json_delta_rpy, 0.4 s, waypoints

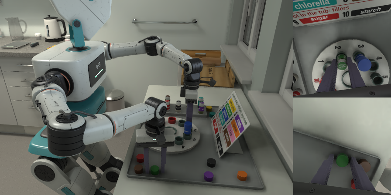R 418 -252 21, 0 0 -100, -98 -17 0, 46. L 544 14 77, 0 0 -100, 0 -100 0, 27. Base. Camera 490 -912 642, -13 89 -44, 99 14 -1

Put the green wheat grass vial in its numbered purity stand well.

{"right": {"position": {"x": 0.2, "y": -0.1, "z": -0.3}, "grip": 0.05}, "left": {"position": {"x": 0.0, "y": 0.0, "z": -1.0}, "grip": 0.33}}
